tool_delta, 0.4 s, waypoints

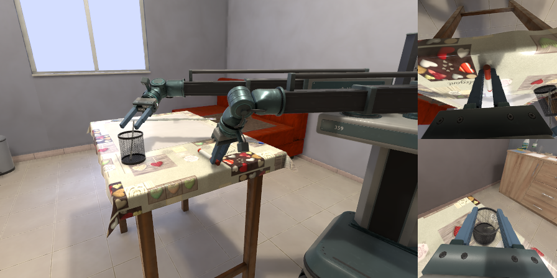R -264 198 723, -26 41 -88, -96 0 28, 44. L 23 308 683, -25 87 43, -86 0 -51, 15. Camera 325, 0 33 95, 100 1 0

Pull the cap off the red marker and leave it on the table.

R503500496500502500500 L498500498500497499486
